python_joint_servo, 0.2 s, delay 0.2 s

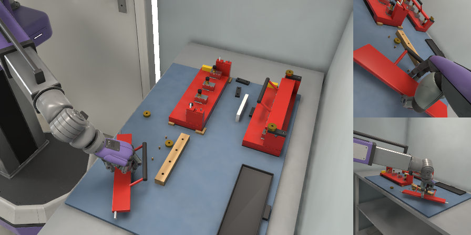R joints 23 80 147 34 -62 -68, 702 -172 53, 0 0 -100, 84 54 0, 43, tips 15 17 122, 24 75 123, 6 75 123, -8 28 65, -17 31 57. Torso joints 668. Base. Camera 1107 -622 820, -33 64 -69, 89 46 0
arm.servo_j([0.408, 1.389, 0.147, 0.601, -1.078, -1.186])
arm.gripper.move(0.043)
arm.move_thumb(0.015, 0.017, 0.122)
arm.move_index(0.024, 0.075, 0.123)
arm.move_middle(0.006, 0.075, 0.123)
arm.move_ring(-0.008, 0.028, 0.065)
arm.move_little(-0.017, 0.031, 0.057)
torso.move(0.668)
base.move(0.000, 0.000, 0.000)

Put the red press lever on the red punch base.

arm.servo_j([0.437, 1.405, 0.211, 0.649, -1.289, -1.455])
arm.gripper.move(0.028)
arm.move_thumb(0.017, 0.040, 0.117)
arm.move_index(0.023, 0.064, 0.122)
arm.move_middle(0.005, 0.063, 0.120)
arm.move_ring(-0.008, 0.028, 0.063)
arm.move_little(-0.016, 0.031, 0.057)
